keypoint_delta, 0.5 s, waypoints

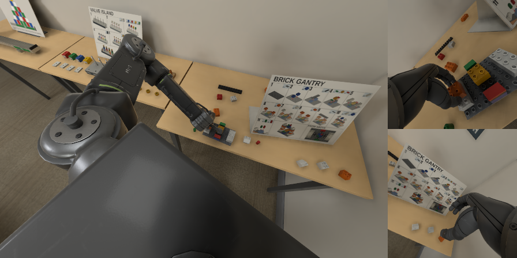R 525 292 110, 0 100 0, 46 0 89, 44, tips 13 11 105, 20 68 105, 6 68 106, -8 34 56, -17 33 50. L 80 587 347, 1 100 0, -40 0 -92, 26, tips 12 -19 105, 20 -58 105, 5 -58 105, -9 -36 47, -18 -35 43. Base. Camera 1417, 0 88 48, 100 0 0

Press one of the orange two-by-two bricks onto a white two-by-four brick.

R500500500497500496502500504t500500500i499500501m500500500r500500500l500500500 L499502502505500514494500487t502480495i499509497m500511496r500500500l500500500
